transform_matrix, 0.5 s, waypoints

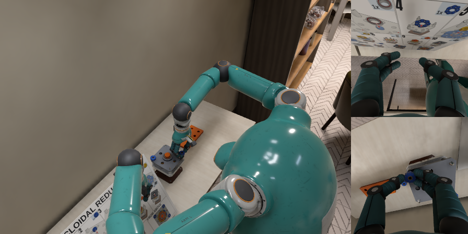R 367 -8 127, 0 0 -100, 25 97 0, 16, tips 0 -18 145, 12 16 146, -12 15 146. L 313 322 218, -1 -1 -100, -1 -100 1, 39, tips 0 29 145, 12 -27 147, -12 -27 147. Base. Camera -83 642 1082, 43 -59 -69, -82 -58 -2
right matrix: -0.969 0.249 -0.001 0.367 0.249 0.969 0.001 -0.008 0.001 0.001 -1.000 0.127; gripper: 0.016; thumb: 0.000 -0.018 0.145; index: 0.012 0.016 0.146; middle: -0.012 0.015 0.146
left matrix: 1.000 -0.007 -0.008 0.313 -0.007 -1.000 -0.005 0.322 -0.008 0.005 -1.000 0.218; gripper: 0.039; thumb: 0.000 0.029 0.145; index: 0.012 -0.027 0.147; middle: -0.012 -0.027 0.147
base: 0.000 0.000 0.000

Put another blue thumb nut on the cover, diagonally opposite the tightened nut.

right matrix: -0.266 0.964 0.000 0.365 0.964 0.266 -0.001 -0.009 -0.001 0.000 -1.000 0.127; gripper: 0.001; thumb: 0.000 -0.007 0.142; index: 0.012 0.009 0.143; middle: -0.012 0.007 0.143
left matrix: 1.000 -0.007 -0.008 0.313 -0.007 -1.000 -0.005 0.322 -0.008 0.006 -1.000 0.218; middle: -0.012 -0.026 0.146
